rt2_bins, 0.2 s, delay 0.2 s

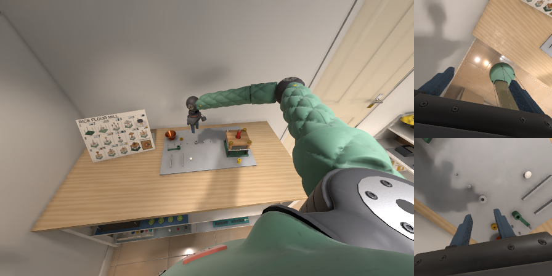R 836 -287 159, 0 0 -100, -61 79 0, 43. L 589 557 632, 0 0 -100, 0 -100 0, 110. Base. Head -26 45. Camera 137 -33 812, 63 -31 -71, -44 -90 0

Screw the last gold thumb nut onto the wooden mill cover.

0 150 152 112 127 128 149 155 128 128 128 128 128 128 0 128 128 128 128 128
